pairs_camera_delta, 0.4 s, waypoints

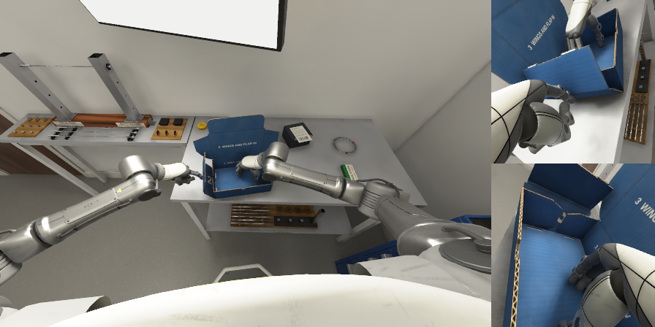R 10 63 819, -1 60 80, -90 -35 26, 54, tips 13 17 134, 25 87 135, 6 86 135, -11 86 132. L -254 93 738, 0 60 80, -71 56 -43, 0, tips 27 -85 102, 33 -120 130, 5 -44 70, -11 -41 63. Base. Head -6 53. Camera 1490, 0 -60 -80

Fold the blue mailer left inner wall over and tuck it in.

R: position x=+2 y=+10 z=+10 rotation rx=-0.7 ry=+0.2 rz=-0.2 grip=+8 thumb thumb_x=-1 thumb_y=-2 thumb_z=+1 index index_x=-1 index_y=+0 index_z=+0 middle middle_x=+0 middle_y=+11 middle_z=+3 ring ring_x=+0 ring_y=+0 ring_z=+0 | L: position x=+38 y=-4 z=+7 rotation rx=-0.2 ry=+0.1 rz=+0.4 thumb thumb_x=+0 thumb_y=+0 thumb_z=+0 index index_x=+2 index_y=-5 index_z=-2 middle middle_x=+0 middle_y=+0 middle_z=-1 ring ring_x=+0 ring_y=+0 ring_z=+0 | base forward=+0 left=+0 turn_left=+0.0
